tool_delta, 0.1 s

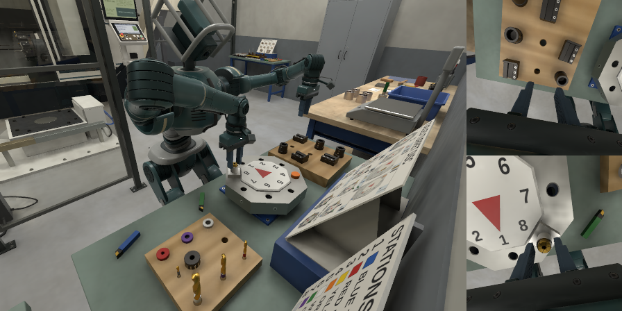R 22 417 647, 1 100 -1, -71 0 -70, 34. L 329 312 920, 0 100 0, -71 0 -70, 36. Base. Camera 1350, 2 51 86, 100 -4 0

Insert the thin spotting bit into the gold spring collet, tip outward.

R500501494 L500500500500500500500 B500500500
